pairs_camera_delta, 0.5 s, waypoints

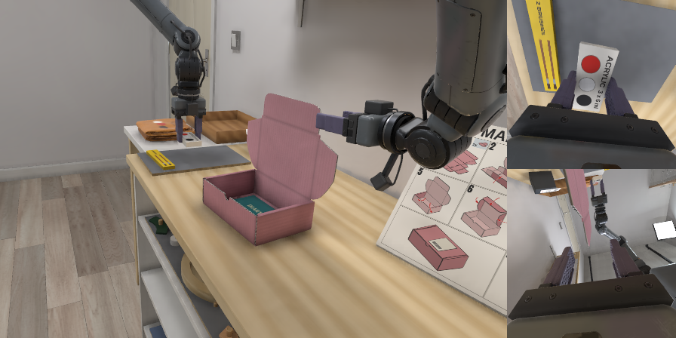R 158 -94 723, -55 -25 80, -83 14 -54, 60. L -202 -99 1180, -5 94 34, 90 -10 42, 48. Base. Camera 402, 6 -94 -34

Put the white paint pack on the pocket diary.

R: position x=+0 y=+0 z=-1 | L: position x=+79 y=+39 z=-163 rotation rx=+2.2 ry=-6.3 rz=-5.1 grip=-10 | base forward=+0 left=+0 turn_left=+0.0
